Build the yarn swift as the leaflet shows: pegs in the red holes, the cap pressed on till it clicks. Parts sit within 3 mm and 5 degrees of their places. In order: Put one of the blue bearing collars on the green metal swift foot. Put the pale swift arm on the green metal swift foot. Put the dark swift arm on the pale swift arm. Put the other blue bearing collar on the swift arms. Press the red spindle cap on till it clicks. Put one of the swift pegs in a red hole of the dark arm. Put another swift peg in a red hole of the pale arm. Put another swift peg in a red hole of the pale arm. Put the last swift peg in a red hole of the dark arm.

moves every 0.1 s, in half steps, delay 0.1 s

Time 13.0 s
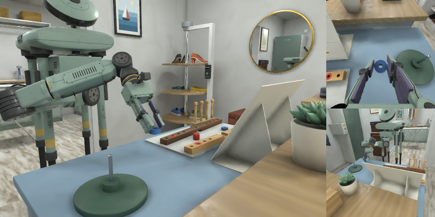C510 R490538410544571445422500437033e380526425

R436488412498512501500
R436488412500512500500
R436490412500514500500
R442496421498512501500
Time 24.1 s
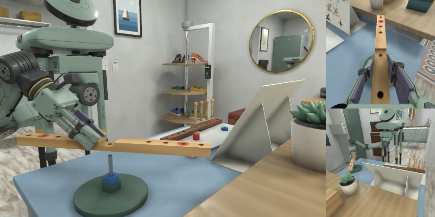C510 R457538379574566488484500401035e356545438

hold
R500498500499500498500
hold
R500500500
R501510502
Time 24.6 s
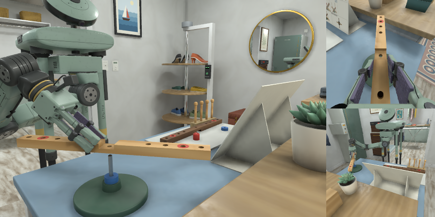C510 R457539378574566487483500401035e355546438

R501518502
R500520500
R500520500
R500528500
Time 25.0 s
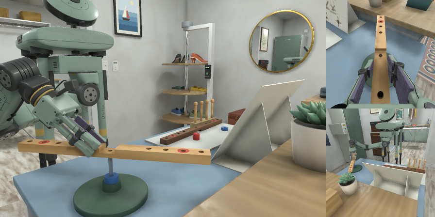C510 R457542379574566487483500401035e355548439

R500536500
R500540500
R500540500
R500534500
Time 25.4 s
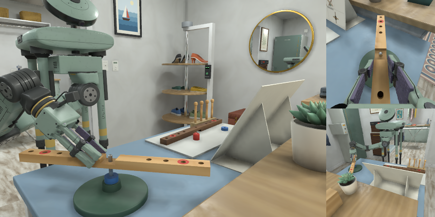C510 R457549378574566487483500401035e355553441

R500524500
R501512502
hold
R500500500
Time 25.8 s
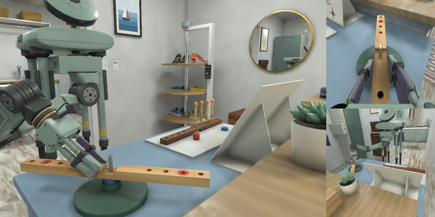C510 R457555378574566487483500401035e354556443

hold
R500500500502500499516
hold
hold
hold
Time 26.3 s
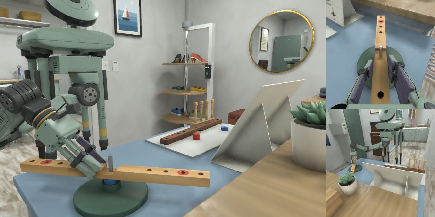C510 R457555379574566488483501401040e355556442

hold
hold
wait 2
R485474504
R473450514500498500506
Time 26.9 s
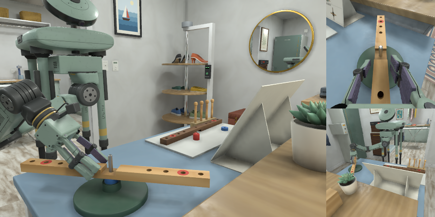C510 R457555379574566488483500401052e355556442

R490446546498486501500
R523460581500474500500
R545470600500468500500
R550478604501466502500
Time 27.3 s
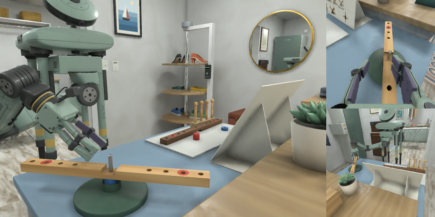C510 R456545388575566494492500400058e352552442

R552482604500466500500
R556484603502466499500
R559488600502468499500
R561490599500470500500
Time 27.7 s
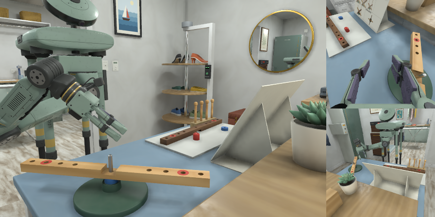C510 R468541410574566512517500401058e357551439

R561494599500472500500
R565496598500472500500
R564498594502472499500
R567502595502472499500
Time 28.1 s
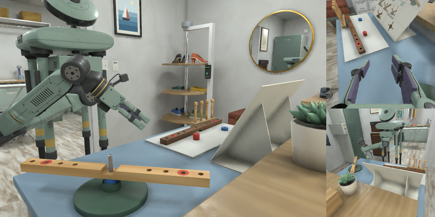C510 R481539431569567527537499407058e366549433

R569506595500474500500
R566508592500478500500
R566510594500480500500e577500478
R566514592502480499500e582504483
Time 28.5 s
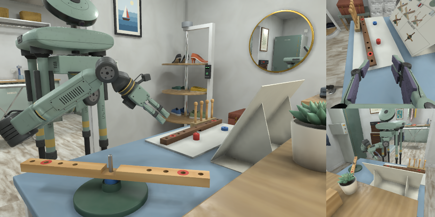C510 R496540451562567540554500416058e381547427

R566518592502482499500e584498487
R566520592499484498500e578496490
R565522590499484498500
R565524590499484498500
